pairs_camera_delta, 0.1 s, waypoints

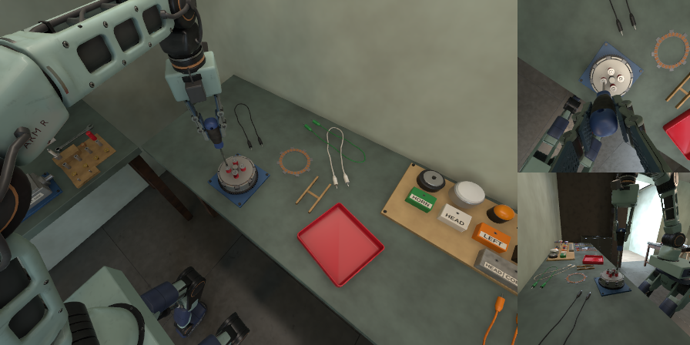R -115 -108 590, 9 55 83, 98 -21 3, 31. Base. Camera 689, -9 -53 -84

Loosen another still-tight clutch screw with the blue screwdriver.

position x=+0 y=-1 z=+0 rotation rx=+2.1 ry=+15.4 rz=+25.2 grip=-30 | base forward=+0 left=+0 turn_left=+0.0
